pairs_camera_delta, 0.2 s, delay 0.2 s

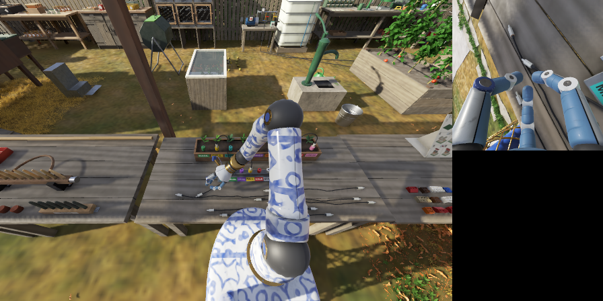R -85 180 805, -67 61 43, 68 27 68, 17, tips 0 -17 146, 14 8 146, -14 8 146. Base. Head 0 51. Camera 826, 0 -63 -78

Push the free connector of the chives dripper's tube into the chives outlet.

position x=-51 y=+37 z=+11 rotation rx=+0.9 ry=-4.0 rz=-7.8 grip=+1 thumb thumb_x=+0 thumb_y=+0 thumb_z=+0 index index_x=+0 index_y=+0 index_z=+0 middle middle_x=+0 middle_y=+0 middle_z=+0 | base forward=+0 left=+0 turn_left=+0.0 | head pan=+0.1 tilt=+0.0
